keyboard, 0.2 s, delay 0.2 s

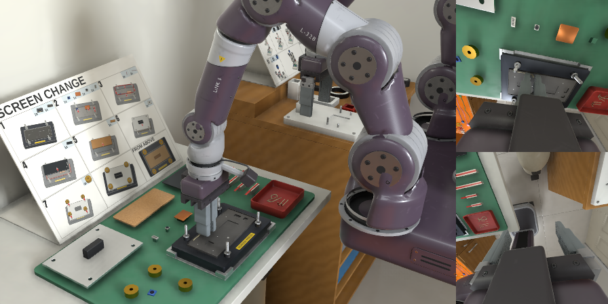R 215 506 1210, 0 100 0, 54 0 84, 94. L -39 630 878, 0 100 0, 53 0 85, 9. Base. Camera 682, 0 47 88, 100 -1 0

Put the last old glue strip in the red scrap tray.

L> a1 x8
